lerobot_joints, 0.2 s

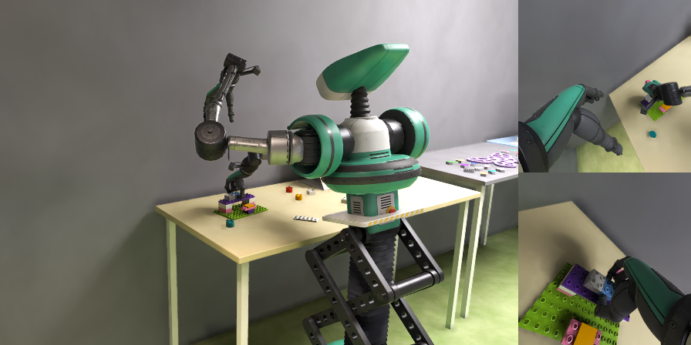R joints 81 -4 -85 56 37 -65 61, 622 125 799, 1 -3 -100, 99 14 1, 16, tips 17 25 106, 17 67 108, 7 45 63, -10 42 56, -22 42 51. L joints 98 60 -45 110 76 -105 41, 488 263 1164, 0 0 -100, -100 0 0, 96, tips 15 12 123, 21 -106 124, 4 -106 125, -13 -107 122, -28 -104 102. Torso joints 202. Base. Camera -1094 1210 1428, 79 -56 -25, -57 -82 2
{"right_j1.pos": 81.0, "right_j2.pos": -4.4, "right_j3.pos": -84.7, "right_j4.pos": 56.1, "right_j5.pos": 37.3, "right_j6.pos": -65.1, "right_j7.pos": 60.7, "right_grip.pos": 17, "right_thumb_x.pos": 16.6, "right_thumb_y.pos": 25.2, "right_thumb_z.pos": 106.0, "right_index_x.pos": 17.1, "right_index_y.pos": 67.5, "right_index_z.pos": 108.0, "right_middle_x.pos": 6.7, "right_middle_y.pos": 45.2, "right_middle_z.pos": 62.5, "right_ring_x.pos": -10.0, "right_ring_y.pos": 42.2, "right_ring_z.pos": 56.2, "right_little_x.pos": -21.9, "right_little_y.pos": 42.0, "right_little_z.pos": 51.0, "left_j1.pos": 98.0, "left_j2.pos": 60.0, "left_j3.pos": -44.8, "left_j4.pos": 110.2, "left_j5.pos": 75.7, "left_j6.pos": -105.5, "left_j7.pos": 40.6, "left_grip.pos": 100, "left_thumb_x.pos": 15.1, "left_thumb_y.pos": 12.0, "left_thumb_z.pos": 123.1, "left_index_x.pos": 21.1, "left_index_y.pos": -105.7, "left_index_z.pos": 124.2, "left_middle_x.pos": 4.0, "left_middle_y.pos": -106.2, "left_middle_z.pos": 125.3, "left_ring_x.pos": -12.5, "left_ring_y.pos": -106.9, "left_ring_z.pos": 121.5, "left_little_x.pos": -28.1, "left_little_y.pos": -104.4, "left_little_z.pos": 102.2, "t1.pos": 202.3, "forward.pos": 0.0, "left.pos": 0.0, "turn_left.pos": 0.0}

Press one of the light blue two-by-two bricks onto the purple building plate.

{"right_j1.pos": 80.8, "right_j2.pos": -4.6, "right_j3.pos": -84.8, "right_j4.pos": 55.6, "right_j5.pos": 37.2, "right_j6.pos": -64.8, "right_j7.pos": 60.6, "right_grip.pos": 1, "right_thumb_x.pos": 18.0, "right_thumb_y.pos": 37.2, "right_thumb_z.pos": 102.3, "right_index_x.pos": 19.3, "right_index_y.pos": 53.7, "right_index_z.pos": 102.2, "right_middle_x.pos": 6.7, "right_middle_y.pos": 44.4, "right_middle_z.pos": 63.1, "right_ring_x.pos": -10.5, "right_ring_y.pos": 41.7, "right_ring_z.pos": 56.9, "right_little_x.pos": -21.5, "right_little_y.pos": 42.1, "right_little_z.pos": 50.9, "left_j1.pos": 98.0, "left_j2.pos": 59.9, "left_j3.pos": -44.9, "left_j4.pos": 110.1, "left_j5.pos": 75.6, "left_j6.pos": -105.4, "left_j7.pos": 40.6, "left_grip.pos": 100, "left_thumb_x.pos": 15.1, "left_thumb_y.pos": 12.0, "left_thumb_z.pos": 123.1, "left_index_x.pos": 21.1, "left_index_y.pos": -105.7, "left_index_z.pos": 124.2, "left_middle_x.pos": 4.0, "left_middle_y.pos": -106.2, "left_middle_z.pos": 125.3, "left_ring_x.pos": -12.5, "left_ring_y.pos": -106.9, "left_ring_z.pos": 121.5, "left_little_x.pos": -28.1, "left_little_y.pos": -104.4, "left_little_z.pos": 102.2, "t1.pos": 202.4, "forward.pos": 0.0, "left.pos": -0.1, "turn_left.pos": 0.0}
